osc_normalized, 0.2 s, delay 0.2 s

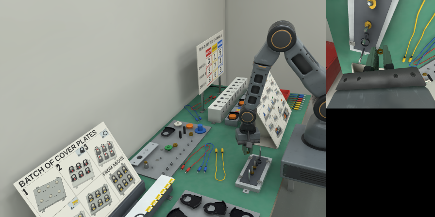R 345 58 92, 0 0 -100, 86 51 0, 14. Base. Camera 23 1154 878, 51 -74 -44, -85 -52 -11

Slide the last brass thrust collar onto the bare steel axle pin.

[0.000, 0.000, 0.000, 0.000, 0.000, 0.000, 0.85, -0.062, 0.000, 0.000]
